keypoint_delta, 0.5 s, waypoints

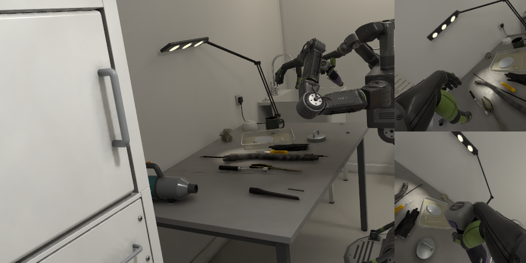R 679 307 2270, -24 95 18, -79 -30 54, 14, tips 18 28 124, 21 60 125, 4 54 123, -12 63 121, -27 67 109. L 391 281 1873, -20 96 21, 68 29 -67, 70, tips 15 -4 124, 21 -89 125, 4 -90 125, -12 -90 122, -28 -92 108. Base. Camera 713, -3 23 97, 99 14 0

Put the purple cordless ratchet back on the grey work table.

R499497498493496511515505495t491514496i500496499m500499499r500498499l501496499 L501500499499499501499499501 B506461497
